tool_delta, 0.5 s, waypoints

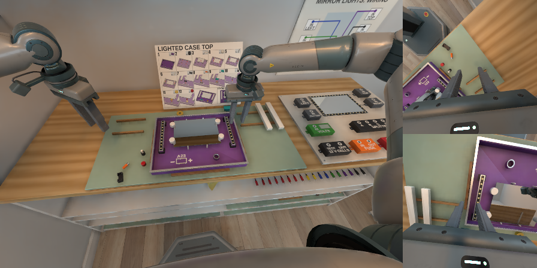R 154 493 483, 0 100 1, -99 0 -10, 38. L -356 403 371, 0 100 0, -91 0 42, 50. Base. Camera 575, 0 77 63, 100 0 0

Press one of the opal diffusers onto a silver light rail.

R443358508500500500500 L499499500500500500500 B500500500
